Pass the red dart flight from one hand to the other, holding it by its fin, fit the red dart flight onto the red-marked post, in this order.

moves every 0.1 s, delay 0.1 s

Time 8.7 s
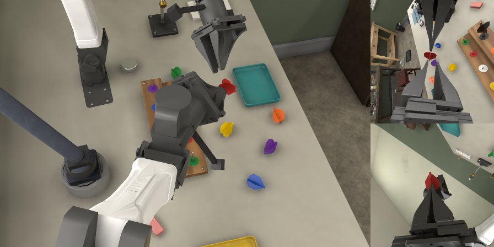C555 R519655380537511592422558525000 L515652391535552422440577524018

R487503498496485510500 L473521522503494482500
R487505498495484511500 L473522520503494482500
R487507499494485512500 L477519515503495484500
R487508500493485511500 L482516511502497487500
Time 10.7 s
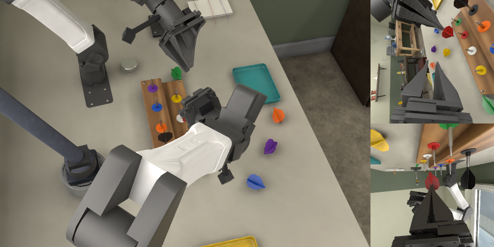C555 R501675377452537579416507446000 L501663402560541431464591523018

R497504492497503504500
R498502493498502503500
R499500495499502502500
R500499496
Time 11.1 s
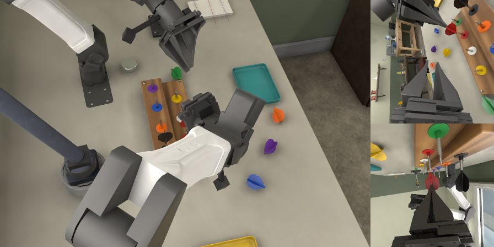C555 R500677375452538579415500448000 L501663402560541431464591523018

R499499496500501501500
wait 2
R502496500501501500500
R502494502502500499500
R502493503
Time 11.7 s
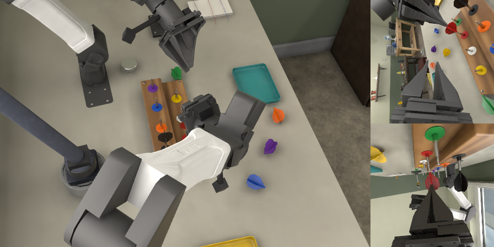C555 R500677374452538579414499448000 L501663402560541431464591523018

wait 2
R500500501500500500500
R499506501498500501500
R500509500497500502500
R500509501
hold
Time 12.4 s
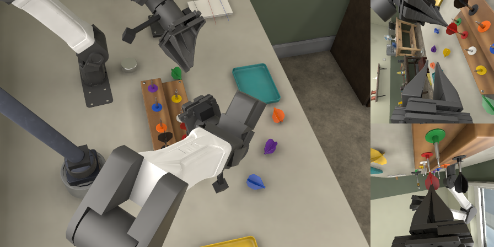C555 R500678375451538578415498448000 L501663402560541431464591523018

R500505500
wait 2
R500512497494501502500
R500519494490502503500
R500525490486503504500
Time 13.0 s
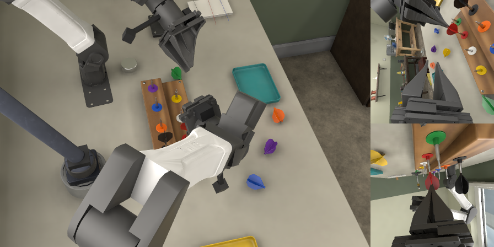C555 R500679375451539578415497448000 L501663402560541431464591523018

R500530487484504504500
R498530486484503504500
hold
hold
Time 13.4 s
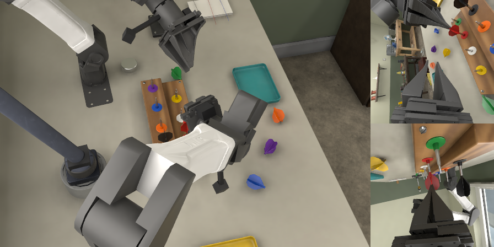C555 R500681375450541576415493448000 L501663402560541431464591523018

R498516490492502502500
R499507495496501501500
R498503498498501500500
R499500500500500499500
R500499500
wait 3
R500499500501500499522
hold
R499499499500500500500
